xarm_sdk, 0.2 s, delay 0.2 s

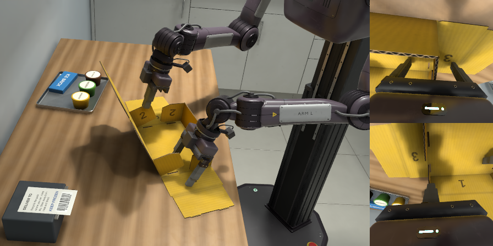R 559 -171 94, 27 -4 -96, 13 99 0, 0. L 566 59 18, 44 -7 -90, 16 99 0, 103. Base. Camera 1077 736 784, -48 -65 -58, -84 54 10
right.set_servo_cartesian([559.0, -170.8, 94.5, -180.0, 16.0, 172.3])
right.set_gripper_position(0)
left.set_servo_cartesian([566.4, 59.5, 18.1, -179.9, 26.4, 171.0])
left.set_gripper_position(795)
base.move(0.0, 0.0, 0.0)

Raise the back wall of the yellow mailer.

right.set_servo_cartesian([538.4, -167.7, 76.6, -180.0, 15.2, 172.4])
left.set_servo_cartesian([562.8, 61.6, 6.3, -180.0, 26.2, 171.3])
left.set_gripper_position(260)
base.move(0.1, 0.1, 0.0)
